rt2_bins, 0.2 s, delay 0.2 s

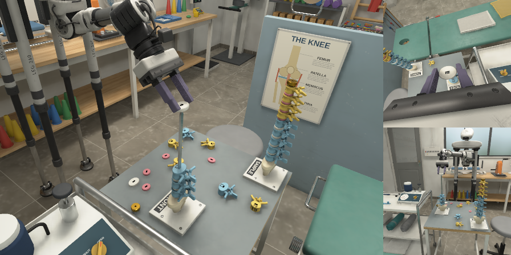R 970 -228 1113, 69 0 -73, 0 -100 0, 43. Base. Camera 1281 -673 1407, -44 70 -56, 83 56 5

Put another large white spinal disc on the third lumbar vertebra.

0 128 128 101 128 128 128 169 128 128 128
